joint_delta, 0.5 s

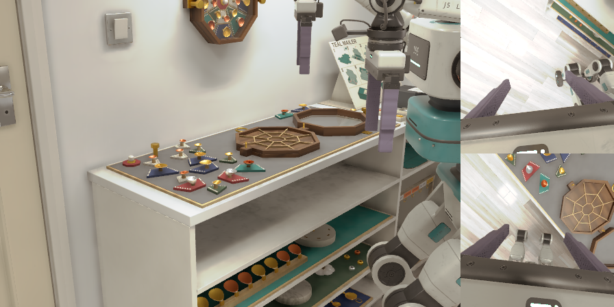R joints 127 5 -99 70 126 -98 65, 441 11 311, 0 0 -100, 0 -100 0, 128. L joints 14 114 4 114 119 -96 23, 318 422 244, 0 0 -100, 0 -100 0, 128. Torso joints 257. Base. Camera 538 1448 550, 6 -94 -32, -100 -6 -1

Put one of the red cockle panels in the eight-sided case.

R499500500500500500499500 L497500502500500502500500 B527496324
